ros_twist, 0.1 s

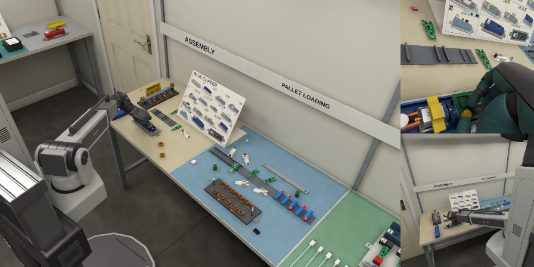R 661 207 859, 13 10 -99, 55 -83 -1, 4, tips 18 31 104, 18 64 105, 6 35 85, -8 31 77, -18 32 69. Base. Camera -373 -975 2065, 61 45 -65, 59 -81 -1

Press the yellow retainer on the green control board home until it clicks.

twist: {linear: {x: 0.000, y: 0.001, z: 0.009}, angular: {x: 0.00, y: 0.00, z: 0.00}}
gripper: {position: 0.003}
thumb: {thumb_x: 0.000, thumb_y: 0.000, thumb_z: 0.000}
index: {index_x: 0.000, index_y: 0.000, index_z: 0.000}
middle: {middle_x: 0.000, middle_y: 0.000, middle_z: 0.000}
ring: {ring_x: 0.000, ring_y: 0.000, ring_z: 0.000}
little: {little_x: 0.000, little_y: 0.000, little_z: 0.000}
cmd_vel: {linear: {x: 0.000, y: 0.000}, angular: {z: 0.00}}
